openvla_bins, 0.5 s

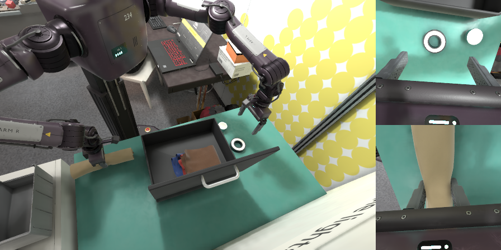R -367 156 803, -5 58 82, 36 77 -52, 40. L 270 -12 833, -17 64 75, -37 -75 55, 107. Base. Camera 848, 6 -58 -82

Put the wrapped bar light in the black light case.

131 123 114 128 128 128 70 128 128 128 128 128 128 247 128 128 128
